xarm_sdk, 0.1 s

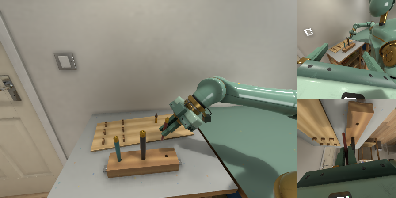R 435 -306 958, 38 57 -73, -92 33 -22, 10. L 320 336 1166, 24 -97 -9, -92 -19 -35, 110. Base. Head -38 27. Camera 206 -56 1255, 70 -55 -46, -61 -79 0
right.set_servo_cartesian([435.0, -306.2, 958.0, -163.5, 40.6, -98.8])
right.set_gripper_position(81)
left.set_servo_cartesian([320.4, 336.2, 1165.5, -103.9, -68.8, -153.2])
left.set_gripper_position(850)
base.move(0.0, 0.0, 0.0)
head.move(-37.9, 27.1)

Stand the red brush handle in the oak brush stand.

right.set_servo_cartesian([411.4, -296.3, 949.6, -176.0, 42.9, -117.1])
right.set_gripper_position(1)
left.set_servo_cartesian([320.5, 336.2, 1165.5, -103.9, -68.8, -153.1])
base.move(-0.2, 0.0, 0.0)
head.move(-37.8, 27.1)
